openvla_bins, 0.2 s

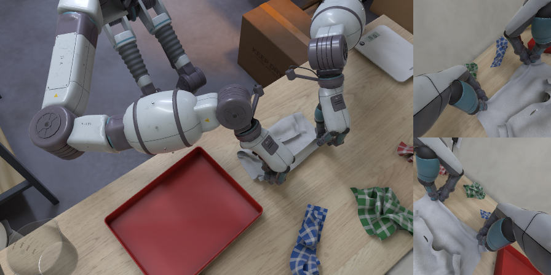R 174 93 970, 4 52 85, 76 53 -36, 0, tips 19 54 152, 30 62 155, 5 59 154. L 331 3 1023, 2 54 84, -37 -78 51, 0, tips 20 -47 154, 30 -63 155, 6 -60 154. Base. Camera 1790, 0 -50 -87

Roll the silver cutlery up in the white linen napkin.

124 119 124 121 135 125 0 128 128 128 128 128 128 128 128 128 124 118 124 119 131 126 0 128 128 128 128 128 128 128 128 128 128 128 128
